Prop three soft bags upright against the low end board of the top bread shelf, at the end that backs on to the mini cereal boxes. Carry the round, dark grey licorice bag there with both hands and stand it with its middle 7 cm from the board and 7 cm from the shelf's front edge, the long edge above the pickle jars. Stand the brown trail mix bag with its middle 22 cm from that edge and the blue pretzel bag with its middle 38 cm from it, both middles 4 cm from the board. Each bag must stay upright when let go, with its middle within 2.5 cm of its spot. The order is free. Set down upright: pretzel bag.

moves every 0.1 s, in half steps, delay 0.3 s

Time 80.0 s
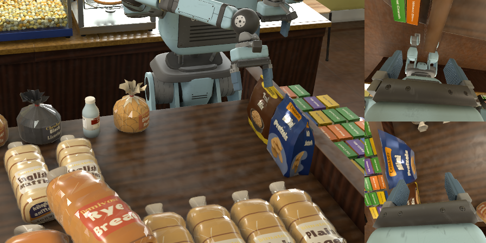C531 R557684598516586451405500470081e472643680 L583683692500600500405500470094e667646745

R393504516509500502504e408496521
R393502518509500504500e413502522
R393504517511500504505e415506523
R393504517509500502500e416508527
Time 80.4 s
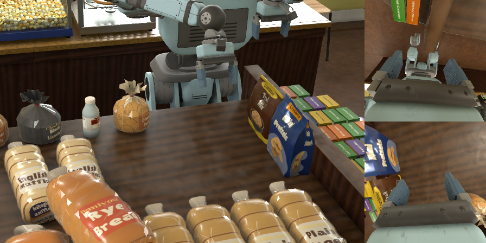C531 R533684602514589456405500470081e450641683 L583683692500600500405500470094e667646745

R393502518509500502506e418512531
R393502518509500502500e423514532
R393502516509500504500
R395502515509500504500
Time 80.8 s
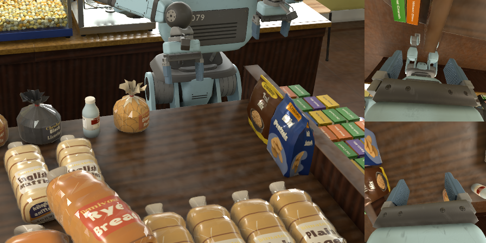C531 R509685606512592462405500470081e430642688 L583683692500600500405500470094e667646745

R395502517509500502503
R393504518509500502500
R393506518509500502500e440520539
R395512517507500503500e443522540
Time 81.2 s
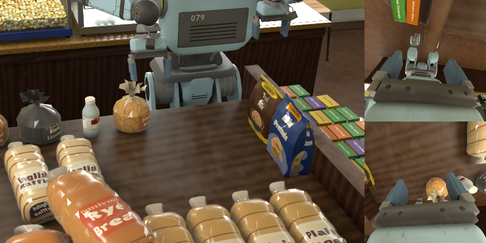C531 R485685609510594468405500469090e413646695 L583683692500600500405500470094e667646745

R399524516505500503503e445530540
R405540515
R415550513
R432544508
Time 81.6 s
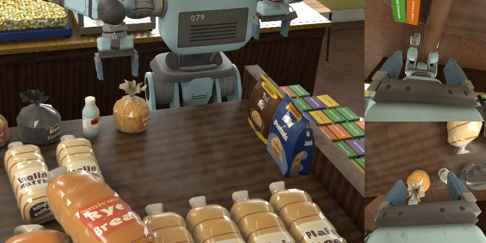C531 R462687613509596473405500469093e399652704 L583683692500600500405500470094e667646745

R452532506
R478516504
hold
R502500500
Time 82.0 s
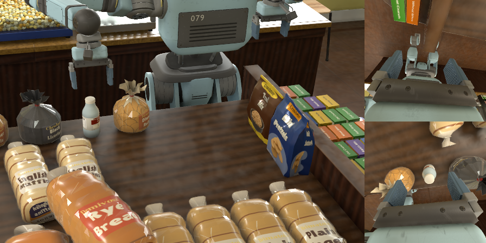C531 R444697616509596473405500469093e388660712 L583682692500600500405500470094e667646745

R500500500502500500500
hold
hold
R502516500
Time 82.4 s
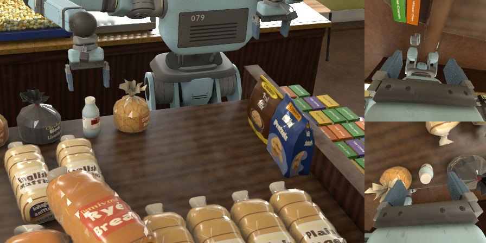C531 R443698616508596473405500469093e387662714 L583683692500600500405500470094e667646745

R502536500
R500560502e492528500
R498574502
R498574500
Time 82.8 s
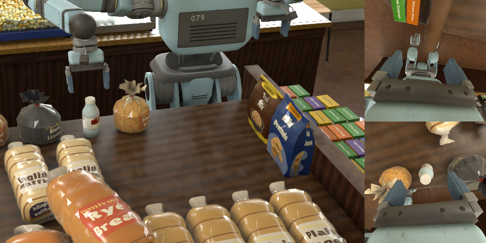C531 R443701616509596474405500469093e387663713 L583682692500600500405500470094e667646745

R500562502500500500497
R500548502
R500532502
R500516500500500500497
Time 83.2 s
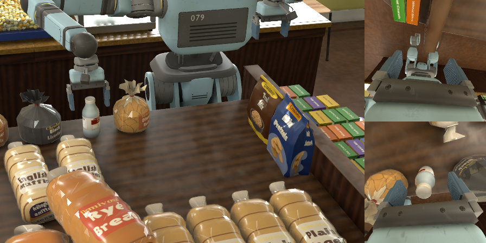C531 R443716617509596474405500469093e385668713 L583683692500600500405500470094e667646745

hold
R500500500500500500497
hold
R500500500500500500497
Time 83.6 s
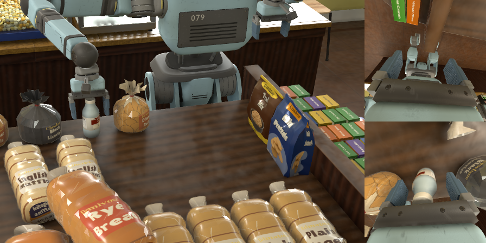C531 R443722617509596474405500469087e385670713 L583683692500600500405500470094e667646745

hold
R500500500500500500497
hold
R500500500500500500497
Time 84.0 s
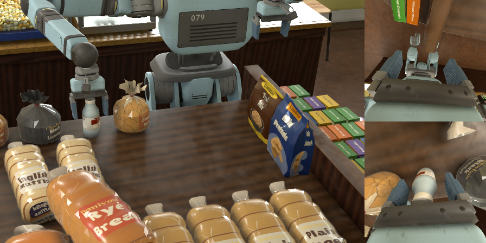C531 R443722617509596474405500469081e385670713 L583683692500600500405500470094e667646745

hold
R500500500500500500497
hold
R500500500500500500497
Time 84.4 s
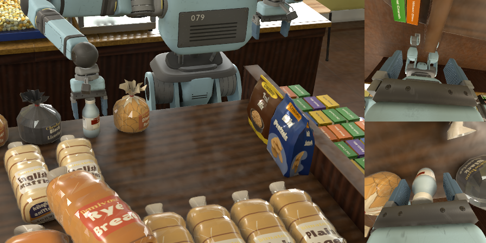C531 R443722617509596474405500469075e385670713 L583683692500600500405500470094e667646745

hold
R500500500500500500497
hold
R500500500500500500497
